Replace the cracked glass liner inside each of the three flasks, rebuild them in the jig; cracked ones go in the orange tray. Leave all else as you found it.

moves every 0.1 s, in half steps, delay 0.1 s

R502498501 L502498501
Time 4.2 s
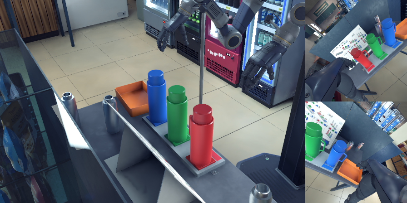C534 R516643567500600500407500462096t515488623i521606624m504606625r487607622l472604602e583650601 L579638476500600500593500538096t515512623i521394624m504394625r487393622l472396602e657626443

R502494501 L502494501
R502480501e498482499 L502480501e498482499
R503464503e500464500 L503464503e500464500
R503452503e497454500 L503452503e497456500
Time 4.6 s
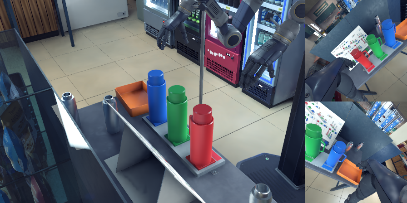C534 R516640567500600500407500462096t515488623i521606624m504606625r487607622l472604602e583649600 L579635476500600500593500538096t515512623i521394624m504394625r487393622l472396602e656624443

R503452503e496454499 L503450503e496456499
R502456501e498456499 L502456501e497456500
R502468501e507462501 L502468501e506462502
R502484501e507478501 L502484501e506480502
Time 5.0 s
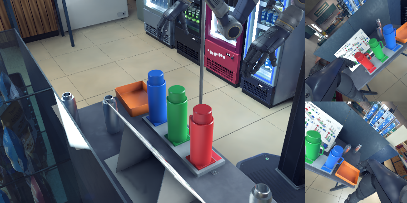C534 R516629567500600500407500462096t515488623i521606624m504606625r487607622l472604602e583639600 L579625476500600500593500538096t515512623i521394624m504394625r487393622l472396602e656614443

hold
hold
hold
hold
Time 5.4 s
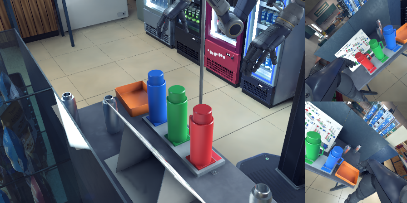C534 R516629567500600500407500462096t515488623i521606624m504606625r487607622l472604602e584636601 L579624476500600500593500538096t515512623i521394624m504394625r487393622l472396602e657612443

E499501
E487514
E464538
E442561
E436567
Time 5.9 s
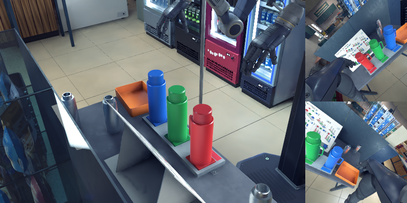C534 R516629567500600500407500462096t515488623i521606624m504606625r487607622l472604602e584636601 L579624476500600500593500538096t515512623i521394624m504394625r487393622l472396602e657612443

E451551
hold
hold
hold
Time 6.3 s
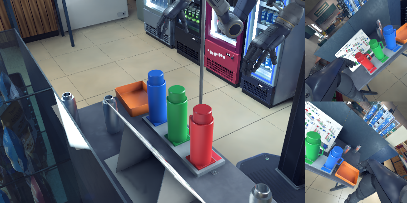C534 R516629567500600500407500462096t515488623i521606624m504606625r487607622l472604602e584636601 L579624476500600500593500538096t515512623i521394624m504394625r487393622l472396602e657612443

hold
hold
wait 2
B504501501
B513502503
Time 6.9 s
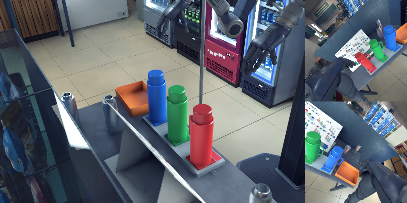C534 R516629567500600500407500462096t515488623i521606624m504606625r487607622l472604602e584636601 L579624476500600500593500538096t515512623i521394624m504394625r487393622l472396602e657612443

B524504506
B533507509
B540509510
B546509511
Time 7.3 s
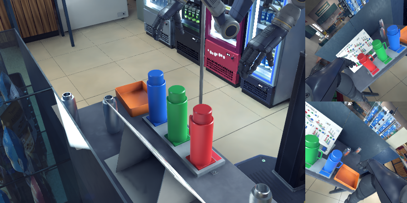C534 R509628560500600500408500461096t515488623i521606624m504606625r487607622l472604602e575636594 L574623470500600500592500539096t515512623i521394624m504394625r487393622l472396602e651612438

B548509512
B548510513
B545509512
B540508510
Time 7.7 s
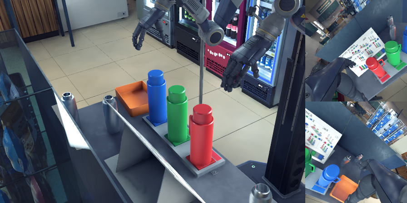C534 R490629541500600500410500457096t515488623i521606624m504606625r487607622l472604602e556636579 L558624454500600500590500543096t515512623i521394624m504394625r487393622l472396602e638612426

B533507508
B525505506
B515502504
hold
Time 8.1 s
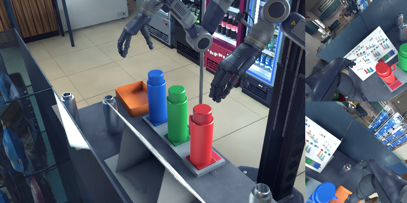C534 R478629528500600500411500455096t515488623i521606624m504606625r487607622l472604602e543636567 L548624442500600500589500545096t515512623i521394624m504394625r487393622l472396602e629612417

hold
hold
hold
hold
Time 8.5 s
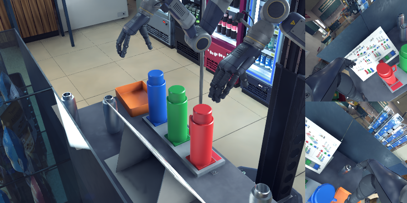C534 R478628528500600500411500455096t515488623i521606624m504606625r487607622l472604602e542636567 L548623443500600500589500545096t515512623i521394624m504394625r487393622l472396602e628612416

hold
hold
hold
hold
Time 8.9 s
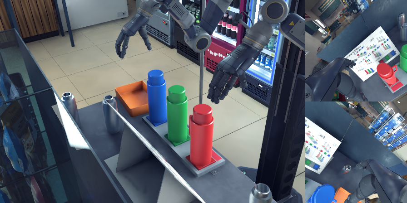C534 R477629527500600500411500455096t515488623i521606624m504606625r487607622l472604602e542636567 L547624442500600500589500545096t515512623i521394624m504394625r487393622l472396602e628612416

hold
hold
Re488496523
Re480490544
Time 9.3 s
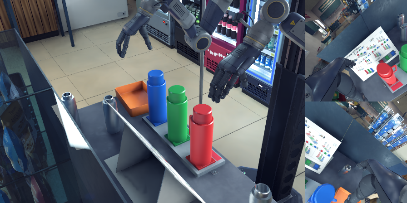C534 R477628528500600500411500455096t515488623i521606624m504606625r487607622l472604602e542636567 L548623442500600500589500545096t515512623i521394624m504394625r487393622l472396602e628612416

Re480488548
Re480486548
Re479482550
R502498501e479478550
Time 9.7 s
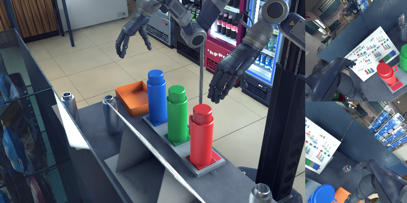C534 R477629528500600500411500455096t515488623i521606624m504606625r487607622l472604602e538634577 L548624442500600500589500545096t515512623i521394624m504394625r487393622l472396602e628612416

Re477476549
Re477472551
Re478468552
Re478462552
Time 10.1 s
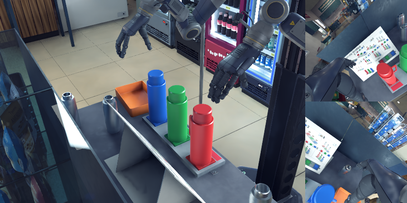C534 R477629527500600500411500455096t515488623i521606624m504606625r487607622l472604602e533628588 L548624442500600500589500545096t515512623i521394624m504394625r487393622l472396602e628612416

Re478458552
Re484466537
hold
hold
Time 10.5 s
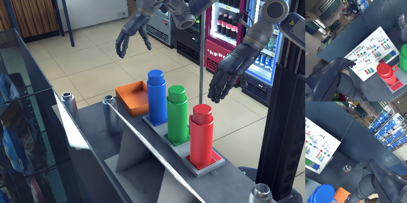C534 R477629528500600500411500455096t515488623i521606624m504606625r487607622l472604602e529620599 L548623442500600500589500545096t515512623i521394624m504394625r487393622l472396602e628612416

R510506498500506500500 L497506505500506500500
R520514497500514500500 L491514513500514500500
R529522497499522502500 L485522521500524500500
R536530496499528502500 L479528528499530502500
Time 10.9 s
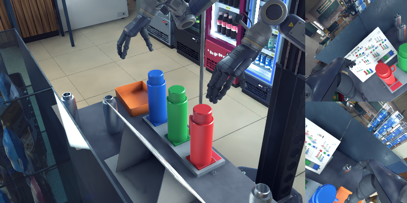C534 R479630527500600500409500459096t515488623i521606624m504606625r487607622l472604602e530622598 L546625443500600500591500541096t515512623i521394624m504394625r487393622l472396602e628612417

R541534494500532500500 L478534531499532502500
R544536493500534500500e515522479 L475536532500534500500
R542536492500534500500 L474536534502536501500
R539536493500534500500 L475534532502536501500
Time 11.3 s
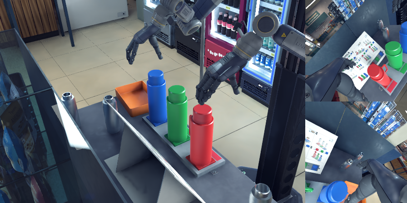C534 R487638526500600500402500482096t515488623i521606624m504606625r487607622l472604602e535628594 L541633450500600500599500517096t515512623i521394624m504394625r487393622l472396602e628615419

R534542495500534500500 L475534532500534500500e491502500
R526548497500534500500 L475536532499534502500e487498500
R516552499501534498500 L480542526499534502500
R506554501501534498500t500504501i500496501m500496500r500496500l500497502 L487546521500534500500
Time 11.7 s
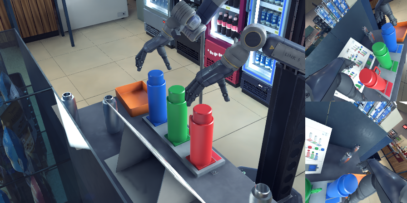C534 R494647524499600499400499509096t515488623i521606624m504606625r487607622l472604602e540633589 L535641457500600500599500490096t515512623i521394624m504394625r487393622l472396602e626616419

R502552501500532500500m500495500r500495500 L494550512502536501500
R502546501500530500500i500494501m500495500r500495500l500497502 L497552505502536501500
R504536502500524500500t500507500i500494500m500495500r500495500l500496502 L502552501499532502500
R502524501500516500500t500506500i500495500m500495500r500495500e499502493 L502548501499530502500
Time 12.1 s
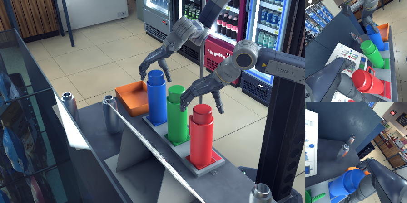C534 R495659524500600500406500533094t515492624i521601625m504602625r488602622l472601604e544637585 L532652459500600500593500463096t515512623i521394624m504394625r487393622l472396602e626617420

R501512503t500506500i500496500m500495500r500495500l500497501 L502536501500524500500
R501502503t500505500i500495500m500495500r500495500 L502524501500520500500
Rt500506500i500495500m500495500r500495500 L503512504500524500500e488488492
Rt500506500i500496500m500495500r500495500l501494503 L503502504500534500500
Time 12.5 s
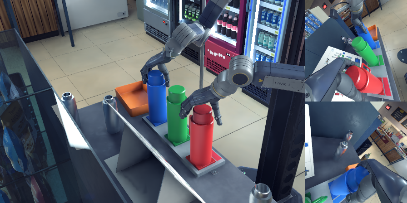C534 R495662524500600500408500540080t515499624i521594625m504596625r488596622l472597606e544637584 L532661459500600500584500446096t515512623i521394624m504394625r487393622l472396602e627618421

Rt500506500i500495500m500495500r500495500l501486504 L502498501500556500500
Rt500501500i500495500m500495500r500495500 L502498501500576500500
Ri500501500m500499500r500495500l500492501 L500498500500584500500
Rt501521500i500491501m500495500l500503500 L501498503500586500500
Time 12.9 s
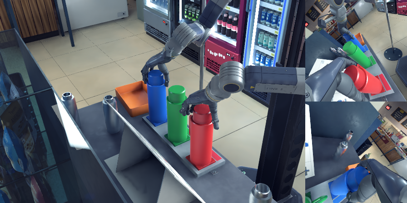C534 R495662524500600500408500540072t515503624i521590625m504591625r488589622l473585609e544637584 L533661459500600500555500417096t515512623i521394624m504394625r487393622l472396602e619613418

Rt502543493i499480499m500491499 L501498503499586502500e418466503
Rt504557484i499470497m500485498 L502498501499586502500
Rt504554484i499469496m500484498 L502498501500586500500
Rt504553483i499467495m501481497r500492500l500498500 L501500503500586500500e415466526
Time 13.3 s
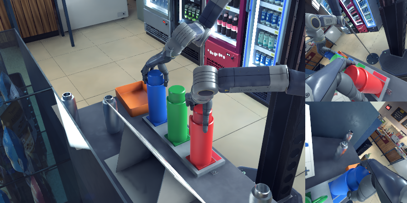C534 R495662524500600500408500540068t515508625i521591626m503591625r488586622l473588609e544637584 L533661459500600500492500400096t515512623i521394624m504394625r487393622l472396602e601606419

L501500503500584500500
L501500503500580500500t500496501i500504501m500504500r500504500l500503502
Rr501493499 L502504501500564500500m500505500r500505500
L502506501499544502500i500506501m500505500r500505500l500503502e465482520
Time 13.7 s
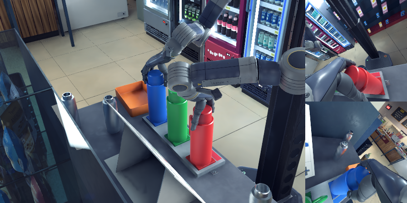C534 R495662524501600500408501540067t516507625i521590625m503590625r487584622l473586610e544637584 L532661459500600500434500425096t515511623i521395625m504394625r487394622l472396603e585600425

L504504502499522502500t500493500i500506500m500505500r500505500l500504502
Ri499468496r501496500 Lt500494500i500505500m500505500r500505500
Lt500494500i500504500m500505500r500505500l500503501
L502500501t500495500i500505500m500505500r500505500l500501501
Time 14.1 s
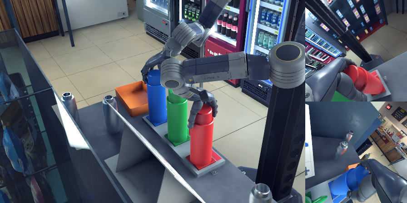C534 R495662524501600499408501540067t516507625i521590625m503590625r487584622l473586609e544637584 L532662459500600500420500440086t515503624i521404625m504401625r488401622l472401605e580598427

Rr501493499 Lt500494500i500505500m500505500r500505500
Lt500494500i500504500m500505500r500505500l501506503
Lt500494500i500505500m500505500r500505500l500501500
Rt503554483r501496500 Lt500499500i500505500m500505500r500505500l500502501
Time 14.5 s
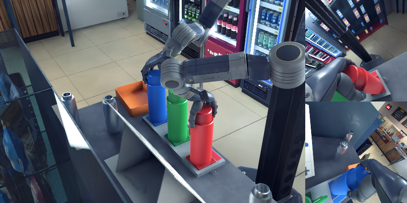C534 R495662524501600500408501540067t516507625i521590625m503590625r487584622l473586609e544637584 L532662459500600500420500440075t515497624i521409625m504408625r488407622l472403606e580598428

Li500499500m500505500r500505500l500504501
Lt500489500i500505500m500502500r500505500l500508502
Rr501494499 Lt501466497i500516500m500506500r500503500
Lt503448488i499527497m500512498l500503501
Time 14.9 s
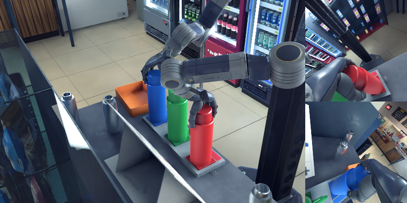C534 R495662524501600500408501540067t516507625i521590625m503590625r487584622l473586609e544637584 L532662459500600500420500440072t515497624i521410625m504411625r488414622l472410608e580598428

Lt504445484i499530496m500516497
R501500503501496503500 Lt505446484i499533496m501518497r500502500l500502500
R501500503499478502500 Lm501519497
R501498503500454500500t502554483r501496500 L504498502501498498500
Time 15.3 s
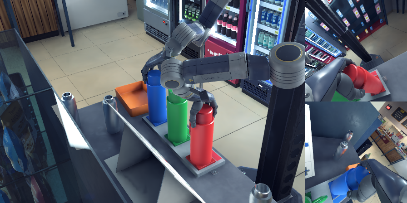C534 R495662524500600500408500539067t516507625i521590625m503590625r487584621l473586609e545637584 L532662459499600500420499440068t515492625i522409625m503410625r488415622l472413609e581598427

R502500501502426501500t498554483m502483498r500499500e527500558 L503500504501478498500t504447483
R500500500501408503500t495554483r500502500 L503500504501452498500
R502500501499400502500e518480583 L504500502500426500500t508447483r500508499
R502500501499398502500t496554483r501496500 L502500501500404500500
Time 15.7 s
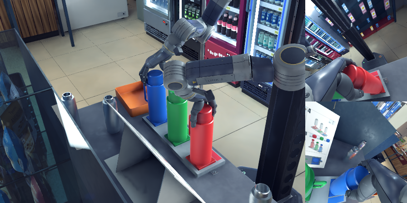C534 R495662524501600500400501491067t519507625i520590625m503590625r487584621l473586609e551637595 L532662459500600500432500427067t509492624i524410625m505409625r488415622l472415609e584600425

R501500503499400502500t501553483r501492500 L500500500500394500500t515447483i496532495m499520497r500508499e593538466
R499502502499402502500 L500500500502394501500
R499502502500400500500 L501500503502394501500i497533495r500502500e603536483
R501502503500400500500 L502500501502394501500m501518497r500498501
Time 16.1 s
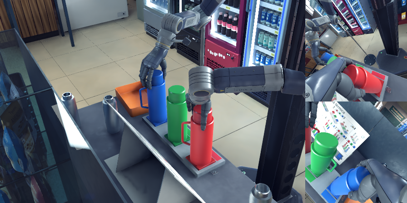C534 R495662524500600500434501425068t512507624i521590625m504591625r487585622l473586609e546626612 L532662459500600499501499400067t517493625i522410625m503411625r487419621l472415609e603608418

R499502502497404501500t505554483 L504500502502398501500
R499502502498406499500 L504502502500400500500r501501500e574528508
R500502500498408499500 L501502503500402500500t503447483r501507499
R499502497498410499500t506554483 L501502503502404501500
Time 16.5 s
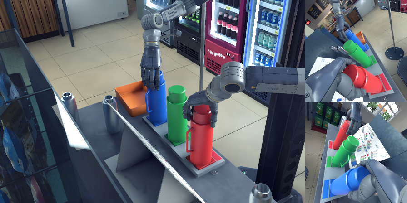C534 R495662525500600501501501400067t512507624i521590625m504591625r487584622l473586609e533613615 L533662459500600499571499430067t518492625i521409625m503410625r487417622l472415609e623615418

R501502498500406500500 L501502503502404501500r500501500
R502502496500402500500 L501502503500400500500m502518497r500498500
R502502496500402500500r501495499 L500502500498396499500
R502502496500402500500e446460412 L500502500497394501500t502447483r500503500
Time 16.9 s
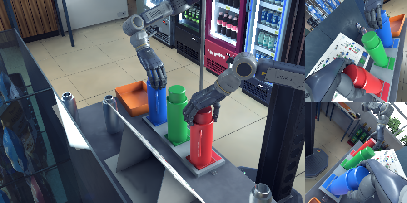C534 R495662525499600500566500425068t515507624i521590625m504590625r487584622l473586609e521607603 L533662460501600501600499497067t518492625i521410625m503410625r487418622l472415609e629626428

R504502497501400498500 L500502500497394501500r500507499
R504502497501400498500 L501502498498394499500e426530561
R504502497500410500500 L504502497498406499500r500501500
R504502497500426500500t504550487i499471497m501484498r501496500 L504502497497424501500t502451487i498531497m502517498r501499500
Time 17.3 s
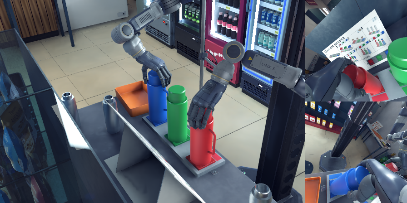C534 R494662525500600500599500489068t515507624i521590625m504590625r487584621l473586609e511599584 L532662460500600501572499570067t516492625i522410625m503410625r487419621l472415609e618637445

R505500498500450500500t501523498i499487500m500492500r500498500e489482459 L504502500496450498500t501477497i499514500m501508499
R506502496500474500500t500499500i500501500m500501500r500501500 L504502500496474498500t500501500i500499500m499500500r500501500
R505502498501488498500t499498500i500502500m500502500r500502500l500502500 L504502497498490499500t501502500i500498500m500499500r499500500l500498500
Rt499498499i500503500m500503500r500503500l500501500 Lt501502500i500497500m500497500r499498500
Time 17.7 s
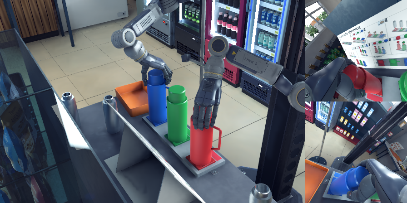C534 R494662524500600499596500527069t516506625i521590625m504591625r487584621l473586609e509596576 L532662460499600500539500592070t516494624i522409625m503410625r488417621l472415609e608637449

Rt499498499i500504500m500504500r500504500l501502500 Lt501502500i500496500m500496500r500496500l500495500
Rt499490499i500509500m500509500r500509500l500508497 Lt500510499i500492500m500491500r500489500l500492498
Rt499486499m500510500r500511500l500510496 Lt499514499i499493501m500490500r501487500l500490497
Rt500492500m500506500 Lt499508500i499495500m501494500
